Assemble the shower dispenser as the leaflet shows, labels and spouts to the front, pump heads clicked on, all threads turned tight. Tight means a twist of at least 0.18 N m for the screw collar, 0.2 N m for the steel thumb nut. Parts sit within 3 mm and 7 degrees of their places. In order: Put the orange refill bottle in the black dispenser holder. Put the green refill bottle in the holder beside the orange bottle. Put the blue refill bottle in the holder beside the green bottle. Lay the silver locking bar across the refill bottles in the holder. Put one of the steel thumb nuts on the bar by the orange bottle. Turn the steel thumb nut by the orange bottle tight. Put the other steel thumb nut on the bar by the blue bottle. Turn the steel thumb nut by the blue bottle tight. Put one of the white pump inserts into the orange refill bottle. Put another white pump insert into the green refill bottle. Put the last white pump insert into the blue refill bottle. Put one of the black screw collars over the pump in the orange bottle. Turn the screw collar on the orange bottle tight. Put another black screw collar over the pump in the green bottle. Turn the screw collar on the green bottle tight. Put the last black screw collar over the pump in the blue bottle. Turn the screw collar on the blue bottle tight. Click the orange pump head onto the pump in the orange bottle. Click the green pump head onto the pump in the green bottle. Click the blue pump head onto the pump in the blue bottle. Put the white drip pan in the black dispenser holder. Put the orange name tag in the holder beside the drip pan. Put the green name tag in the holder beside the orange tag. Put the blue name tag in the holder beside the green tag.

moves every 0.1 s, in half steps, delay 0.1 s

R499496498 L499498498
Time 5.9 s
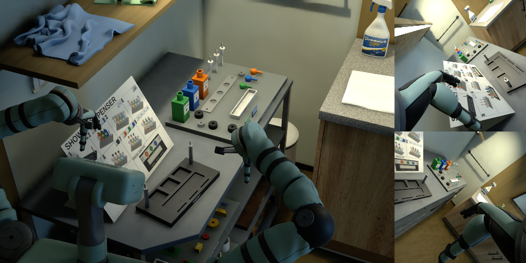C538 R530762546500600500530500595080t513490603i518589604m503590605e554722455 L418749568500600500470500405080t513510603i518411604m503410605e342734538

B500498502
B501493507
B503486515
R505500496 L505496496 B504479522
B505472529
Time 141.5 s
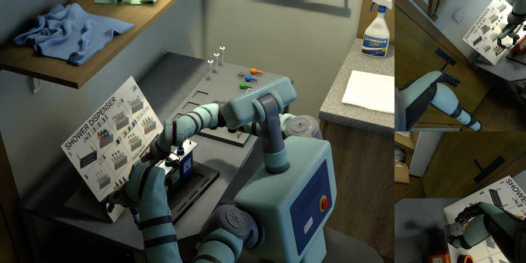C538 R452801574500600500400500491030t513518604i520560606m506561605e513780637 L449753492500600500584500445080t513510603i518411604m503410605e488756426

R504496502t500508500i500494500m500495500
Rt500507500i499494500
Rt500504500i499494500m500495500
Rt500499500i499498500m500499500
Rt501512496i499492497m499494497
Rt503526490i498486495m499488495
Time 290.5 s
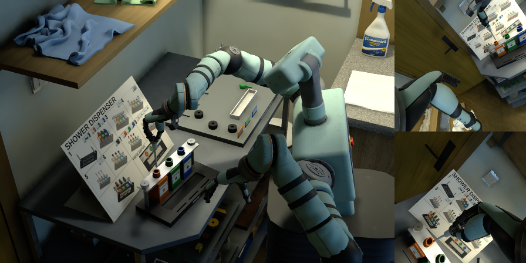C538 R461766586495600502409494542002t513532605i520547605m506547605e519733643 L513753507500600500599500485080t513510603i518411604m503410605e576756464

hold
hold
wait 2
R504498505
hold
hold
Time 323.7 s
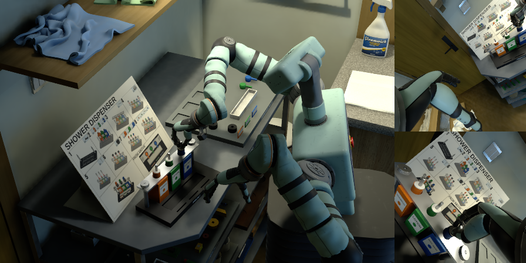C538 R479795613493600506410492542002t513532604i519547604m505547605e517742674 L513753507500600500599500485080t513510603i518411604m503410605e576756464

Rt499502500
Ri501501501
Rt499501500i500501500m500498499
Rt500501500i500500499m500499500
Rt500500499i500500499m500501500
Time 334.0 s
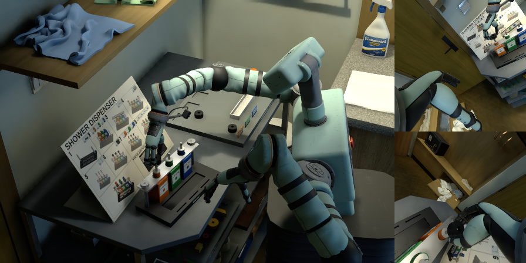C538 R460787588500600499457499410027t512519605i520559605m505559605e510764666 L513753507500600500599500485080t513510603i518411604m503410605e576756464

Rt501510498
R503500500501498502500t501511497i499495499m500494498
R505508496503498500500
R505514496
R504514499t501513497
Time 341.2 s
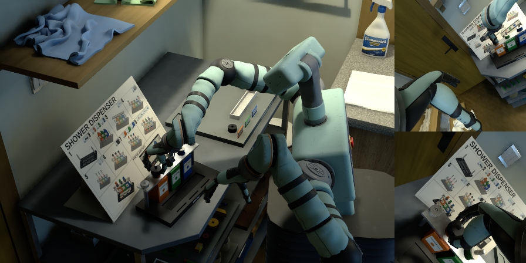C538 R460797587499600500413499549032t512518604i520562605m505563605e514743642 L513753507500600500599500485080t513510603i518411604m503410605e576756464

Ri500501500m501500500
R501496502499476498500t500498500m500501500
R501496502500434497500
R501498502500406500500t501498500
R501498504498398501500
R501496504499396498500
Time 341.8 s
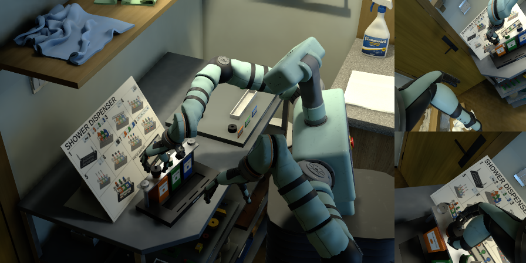C538 R460797586500600501400500499036t513515604i520563605m505564605e511751659 L513753507500600500599500485080t513510603i518411604m503410605e576756464

R501496502499396498500i500501500
R503498500497396500500t500505500i500496500m500495500
R503498503497396500500
R501498502497414500500t500501500i500499500m500498500
R501498502497450500500t500508499i500497500m500497499
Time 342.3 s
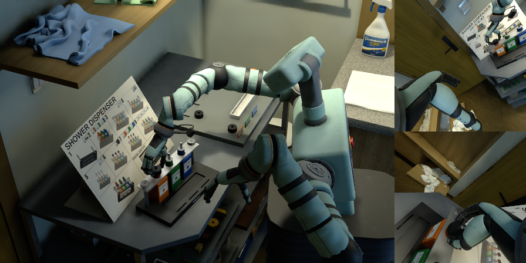C538 R460797587500600501444501417030t513518604i520561605m505560605e510767667 L513753507500600500599500485080t513510603i518411604m503410605e576756464

R501498502500502500500t501518495i499492498m500493497
R503496500500560500500t501522494i499490498m500491497
R504496502500594500500t502518495
R504496502498604501500t502520495i499490498m500490498
R503496500500606503500t502517496i498491498m500491498
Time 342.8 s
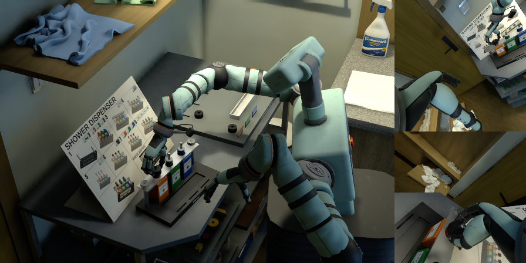C538 R460797587501600501418501443026t512521604i520559605m505560604e511758666 L513752507500600500599500485080t513510603i518411604m503410605e576756464

R502496499501606502500t502514496i499493498m500493498
R503496500500606500500t501507498i499496499m500497499e509438410
R501496502500606500500t500501500i501500500m500500499
R503496503501586502500t500499500i500501500m500501500
R504496502503550503500i500502500m500502500
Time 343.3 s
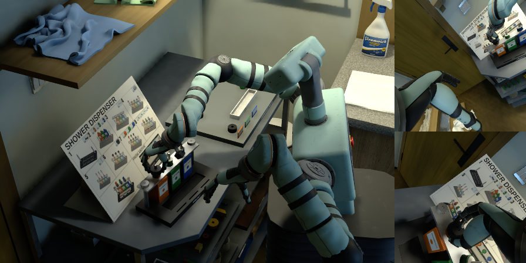C538 R460797586501600499407501537028t512519604i521560605m505560605e514743644 L513753507500600500599500485080t513510603i518411604m503410605e576755464

R504496502503498500500t501499500i500503500m500502500
R503498503502440499500t501498500i500503500m500503500
R503498503499406498500
R503496503499396498500m500501500
R503496503500394500500t500499500
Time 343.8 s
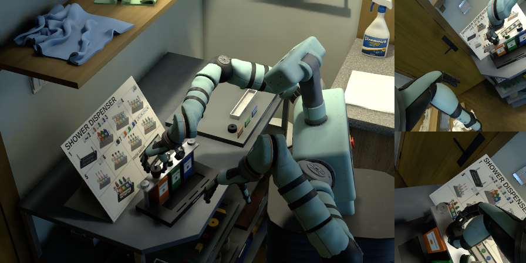C538 R460797586500600501401500511034t512517604i521563605m505564605e512747653 L513753507500600500599500485080t513510603i518411604m503410605e576755464

R503498500500394500500t500498500
R503498500499394498500t500503500i499495500m500496500
R501498502497394500500
R500498503497412500500t501503500i499499500m500499500
R501496502497448500500t501512498i499496499m500495499
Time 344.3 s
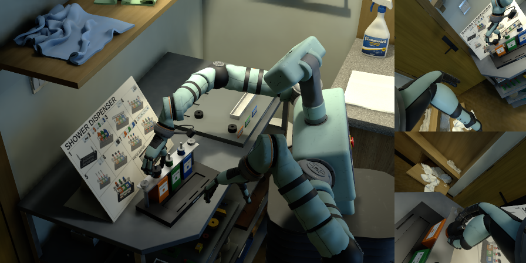C538 R460797586500600502437501422030t512518604i520560605m505561605e510764667 L513753507500600500599500485080t513510603i518411604m503410605e576756464

R504496502497502500500t501521494i499491498m500491497
R503498500500560500500t501522494i499490498m500491497
R501498502500594500500t501520494i499490498m500490497
R501496502498604501500t501517496i499492499m500492498
R501498502498606501500t502514497i499494499m500493499
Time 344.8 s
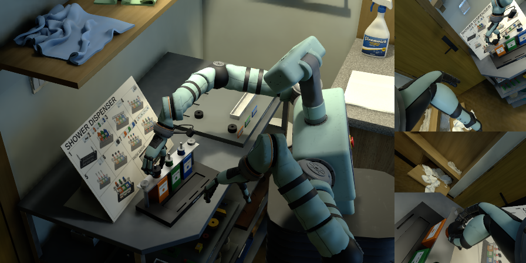C538 R460797586501600501418501443026t513521604i520559605m505560605e511757666 L513752507500600500599500485080t513510603i518411604m503410605e576756464

R501498502500606500500t502511498i499495499m500495499
R503498503500606500500t501506499i500497499m500497499
R503498503501606502500t500501500i500499500m500500499
R504498502501586502500t500500499i500501500m500501500
R504496502501550502500t500499500i500502500m500502500
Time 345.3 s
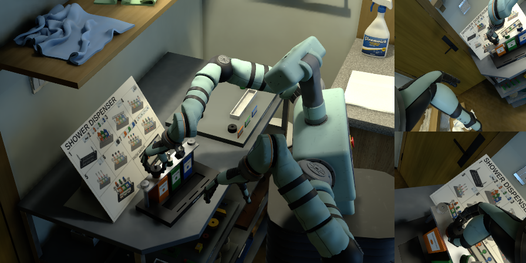C538 R460797586500600500407500537029t512519605i520559605m506561605e514744645 L513753507500600500599500485080t513510603i518411604m503410605e576755464

R504496502503522500500t500499500i500502500m500502500
Rt500498500i500503500m500503500
Rt500498500m500502500
R503496500m499500500
Rt500498500
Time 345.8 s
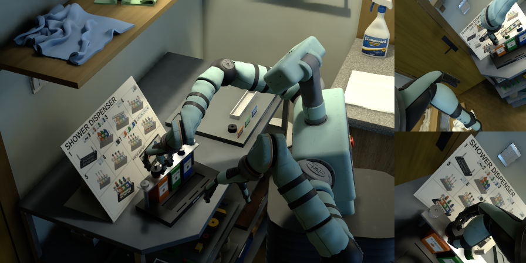C538 R460797587500600501414499551034t512517604i520563605m506564605e514743641 L513753507500600500599500485080t513510603i518411604m503410605e576755464

Ri500501500
Rm500501500
R503498503499476498500
R501498502499434498500
R503498503499406498500
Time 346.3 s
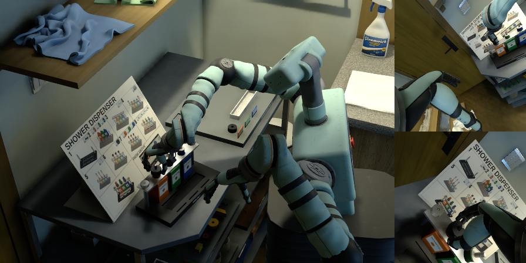C538 R460798586501600501405500530036t512515604i520564605m505564605e513745648 L513753507500600500599500485080t513510603i518411604m503410605e576755464

R503496503497396500500e487550591
R503496503497394500500
R503498503500394500500
R501496502500394500500t501505500i500495500m500495500
R501498502497394500500
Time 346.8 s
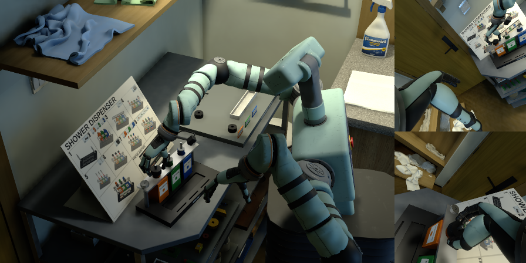C538 R460797586500600502423501436035t512516604i520563605m505564605e511760667 L513753507500600500599500485080t513510603i518411604m503410605e576756464

R501498502497414500500
R501498502497450500500t500507499i499497500
R501498502499502498500t500515496i499494498m500494498
R503498503500558500500t500519495i499492498m500493497
R504498502500592500500t500515496i499495499m500494498
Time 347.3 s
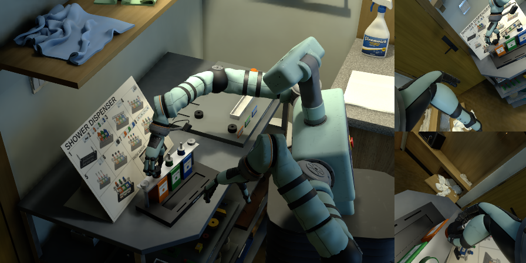C538 R460798587500600501438501421026t513520604i520558605m505560605e510764668 L513753507500600500599500485080t513510603i518411604m503410605e576756464

R503498500498604501500t501513497i499494499m500493498
R501496502498604501500t501511498i499495499
R501496502500604500500t501510498i500495499m500494499
R501498502501606502500t500505499i500497499m500497499
R501498502501606502500t500501500i499500500m499500500
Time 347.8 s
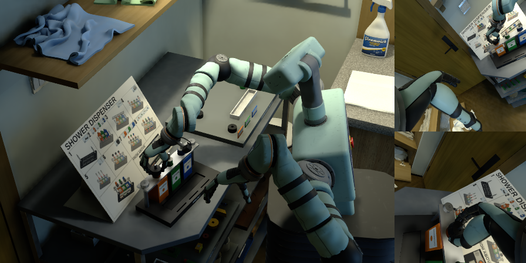C538 R460798586500600500400500508027t512520604i520558605m506561605e512747654 L513753507500600500599500485080t513510603i518411604m503410605e576756464

R504496502501586502500t500499500i499501500m500501500
R504496502501550502500t500499500i500502500m500502500
R504496502500498500500t500499500i500503500m500502500
R504498502500442500500t501498500i500503500m500502500
R503498503500406500500
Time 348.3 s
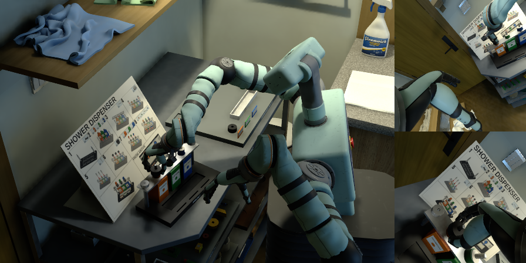C538 R460798586500600500404500529032t512518604i520562605m505563605e513744648 L513753507500600500599500485080t513510603i518411604m503410605e575756464

R503496503500396500500
R503496503499394498500t500499500i500501500
R503498500499394498500t500499500
R503498500500394500500t500503500i501496500m500495500
R503498503500394500500t501509499i500496500m500496500
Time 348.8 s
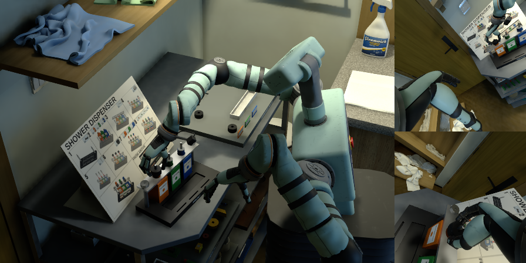C538 R460798586500600502424501436033t513517604i520562605m505563605e511760667 L513753507500600500599500485080t513510603i518411604m503410605e576756464

R501496504497414500500t500502500i500499500m500499500
R501498502497450500500t500502500i500499500m500499500
R500498500497502500500t499509498i500495499m500495498
R501498502499558498500t500517496i499492499m500492498
R503498500500592500500t500518495i499493498
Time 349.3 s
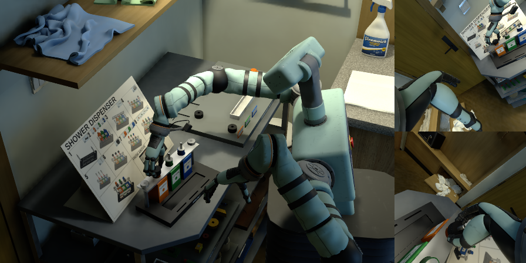C538 R460798587501600501438501421027t513520604i520559605m505560605e510764668 L513753507500600500599500485080t513510603i518411604m503410605e576756464

R503498500500602503500t501516496m500492498
R501496502498604501500t502513497i499494499m499493498
R501496502498606501500t502510498i499495500m499494499
R501498502500606500500t501505499i500497500m500497500e510438411
R503498503500604500500t499500500i500500499m501500500
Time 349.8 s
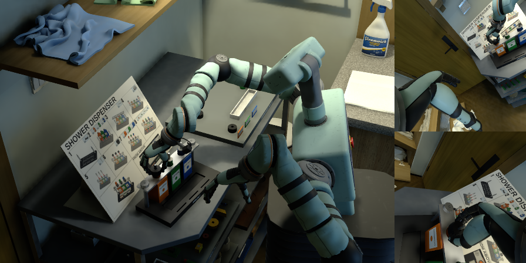C538 R460798586501600500400501508027t513520604i520559605m505560605e512746654 L513753507500600500599500485080t513510603i518411604m503410605e575756464

R504496502501586502500t499499500i500501499m501501500
R504496502501550502500i500502500m500502500
R504496502501522502500t500499500i500502500m500502500
Rt500498500i500503500m500502500
Rt501498500
